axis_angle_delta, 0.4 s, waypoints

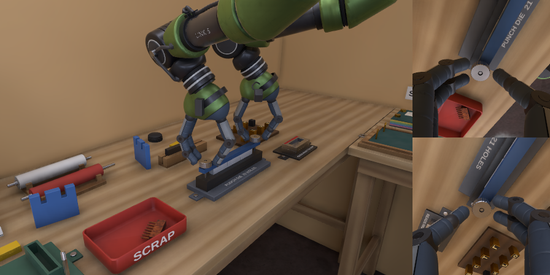R 522 -97 83, 1 1 -100, 80 60 1, 30, tips 0 -24 145, 12 23 147, -12 23 147. L 521 87 84, 0 0 -100, -93 -36 0, 29, tips 0 24 145, 12 -23 147, -12 -22 147. Base. Camera 121 535 368, 62 -69 -37, -75 -67 0

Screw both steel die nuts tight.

right position: 0.0 -0.1 -0.1; rotation: -0.01 0.00 1.00 63.0; gripper: 3.0; thumb: 0.0 0.0 0.0; index: 0.0 0.0 0.0; middle: 0.0 0.0 0.0
left position: 0.1 -0.1 0.0; rotation: -0.01 0.00 1.00 58.4; thumb: 0.0 -0.1 0.0; index: 0.0 0.1 0.0; middle: 0.0 0.0 0.0
base: 0.0 0.0 0.0
